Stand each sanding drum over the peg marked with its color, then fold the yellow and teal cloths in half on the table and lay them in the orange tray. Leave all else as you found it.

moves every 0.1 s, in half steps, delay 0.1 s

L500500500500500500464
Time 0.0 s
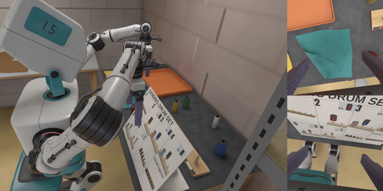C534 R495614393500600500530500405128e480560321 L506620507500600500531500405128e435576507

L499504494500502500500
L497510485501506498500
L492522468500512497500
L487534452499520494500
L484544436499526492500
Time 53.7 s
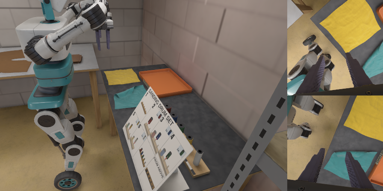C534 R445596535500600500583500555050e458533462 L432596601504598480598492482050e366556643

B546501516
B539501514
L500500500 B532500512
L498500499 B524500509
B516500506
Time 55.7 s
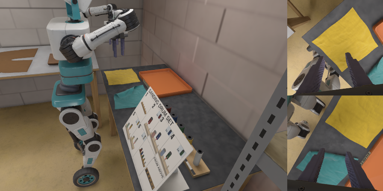C534 R460617549501600500571499571050e485542480 L442617611504599485597493478050e371567650

R466592511503482500500 L463592499508512499500
R466592511501482498500e502538537 L464592500507512501500
R467592510501484498500e496536540 L466592498507512501500
R469592511501484498500 L466592498507512498500
R467592510502482501500 L463590499507512498500
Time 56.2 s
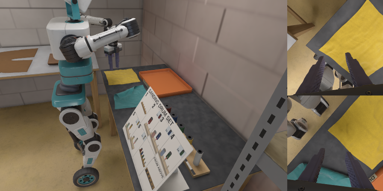C534 R449646552501600501557498582050e485554491 L431646611503600493594495465050e361575648

R467588510502484501500 L463588499507512501500
R471578511501486498500 L470578499507512501500
R475566509501488498500e487534533 L474566500506510499500
R483548505501492498500e490524523 L481546498503506500500
R490530503503494500500e493512512 L488528499503504500500
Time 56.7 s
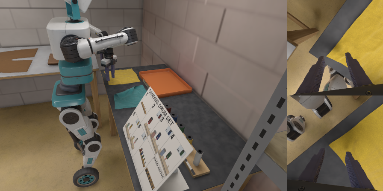C534 R442665554501600502547498588050e483566500 L423665611502600498590497456050e359576648

R496514502e496504505 L496514499
Re500502500 Le502496501
hold
hold
R500508500 L503508500
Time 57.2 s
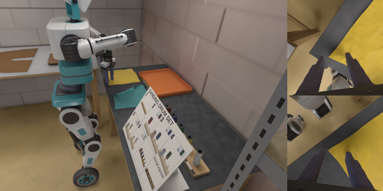C534 R441668555501600503545497589050e482567500 L422668610502600499589497455050e359576648

R500516503 L503516500
R501524506 L503524500
R502528504 L502528497
R500526503 L501524498
R502520501500502500483e502526501 L501518498500500500483
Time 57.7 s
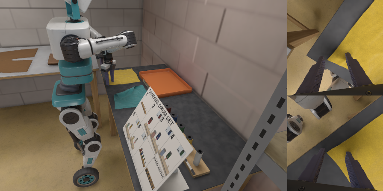C534 R442674555501600503545497589050e482571502 L423674610502600499589498455050e364576649

R502510501 L503510500
R503502505500500500467 L504504498500500500466
R503502505 L505500497e504504498
R502502504500500500491 L505500497500500500490e506506499
R504502508500500500492 L507502495500500500492e509502502
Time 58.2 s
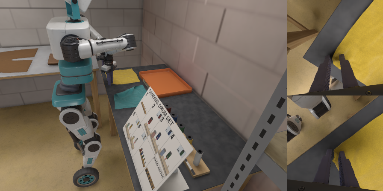C534 R442675557501600503545497589008e482573502 L424675610502600499589497455016e367576650

R504502508499500502495 L509502495500500500492e513500503
R504502508500500500500 L508502496500500500492
R502502504 L506502499500500500490
L499502502500500500495
hold
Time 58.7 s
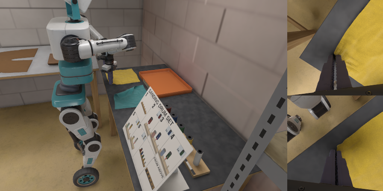C534 R443675558501600502545497589002e481574502 L425675609503600499589497455007e369577650

hold
L500502500500500500494
hold
hold
R504494501500506500500 L500492503499492502500
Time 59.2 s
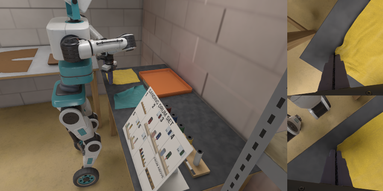C534 R443675558501600503546497589002e482574502 L425675609503600499590497456002e368577650

R508484503497514500500 L505482504500484503500
R512470504497522500500 L513470506503474502500
R518460506497528500500 L518460506500466503500
R525456507499532502500 L524456509502464501500
R531458509500536500500 L530458511503462500500
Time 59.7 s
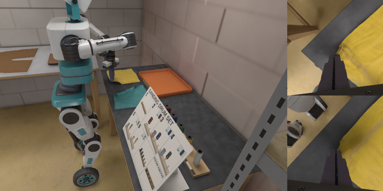C534 R447667560501600501564499577002e483570500 L429667610501600500598499480002e369575650

R539462512500538497500 L537462514501462498500
R544464515500538497500e503474490 L543466516500464497500
R549470516501538498500e504476488 L548472517500464497500
R552476518502536497500 L552476518500462497500
R555482518502536497500 L556482519501462496500
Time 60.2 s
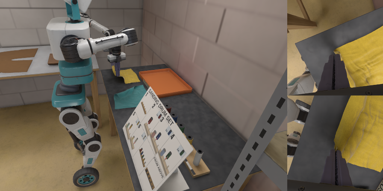C534 R459658564503600501587497549002e484564497 L442657614503600501599497516002e376573651

R558488517502538497500 L558488520501464496500
R559496519504538495500 L558496520499464494500
R558502520504536495500 L558504520499464494500
R555510520502536497500 L556510519499464494500
R554516519504538498500e497510508 L554516519498462496500
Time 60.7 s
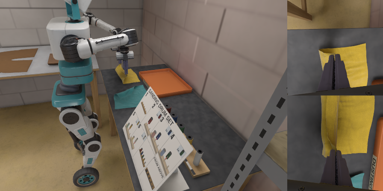C534 R477658569506600502599493511002e484566497 L459658620507600502584493553002e388573651

R550522517505538497500 L550522517498462496500
R547528514505536497500 L546528516499464494500
R540534514504536498500 L542534515499464494500
R536538513504538498500 L534538512498464496500
R528542509504538498500 L528540509498464496500e528510494
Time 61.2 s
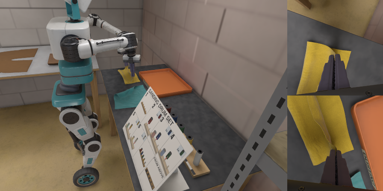C534 R489667573509600503596492475002e483573501 L471667624509600503560492580002e398575649

R522542507506534499500 L522540507498464496500e525506494
R515534507506528499500 L515534507497472498500
R510524503503520500522 L509524505498482499522
R507512501500510500500 L505512504498490499500
R505504497 L503504505
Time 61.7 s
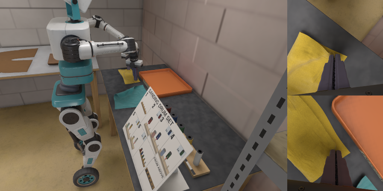C534 R492674574510599503590493456002e481579502 L474673626510599503543493590019e403577648

hold
hold
L500498500
hold
hold
hold
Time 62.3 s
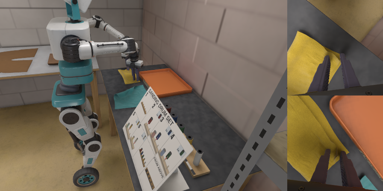C534 R492674574510599503590493456024e482579502 L474673626510599503543493590024e402577648

R511502496 L505502509
R520502490e504494495 L510502520
R530500485 L515500530
R535490484 L517492534
R523470490 L511468521
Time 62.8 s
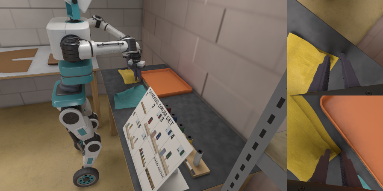C534 R498673571510599503590493457024e483578500 L477673632510599503543493590024e403577648

R511448493500500500526 L506446505500500500526
R507446478 L508446481
R512458459499502502500 L515458456502502501500
R519480436499502504500e527472440 L524482430500504503500
R525500420499502504500e528478428 L532500411499504504500
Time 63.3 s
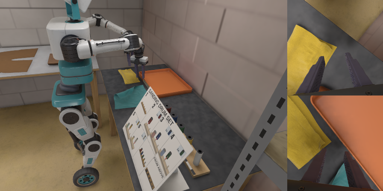C534 R502662562509600503589494456050e489569489 L481662624509600503544493589050e407574647

R526508411499504504500 L534508402498502506500
R528508410499504504500 L535508400498502503500
R526508409498504506500 L534508402498504503500
R526508411498504506500 L532508401498504503500
R526510411499504504500e508494425 L534508402498504503500e572504450
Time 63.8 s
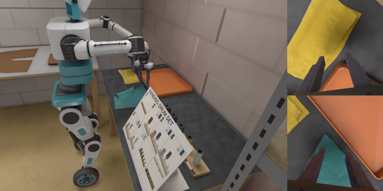C534 R510664537505600503588497452050e495568467 L490664596505600501547497588050e427576636

R526508411499502504500e503492426 L534508402498504503500e570504440
R528506410499502504500e500500429 L534508402498502503500
R528508410499504504500e496500428 L534508402498502503500
R526508411499504504500 L535508400498504503500
R525506413499504504500 L534506402498504503500
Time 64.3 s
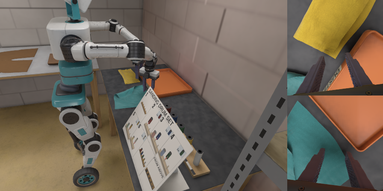C534 R517666512501600503587501450050e494567446 L500666568501600499550500587050e446578617

R522508420496502505500 L530506414499504502500
R520506432498502503500 L527506427499502502500
R516504451499502502500e492500471 L520506445497502500500
R511504470499502502500e496496486 L513508461
R506502487 L506508479497502500500
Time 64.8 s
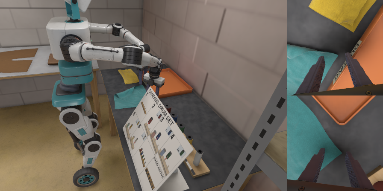C534 R522667496498600502585503448050e491568435 L506666551499600500551501586050e454581602

hold
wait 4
R503502500
hold
hold
hold
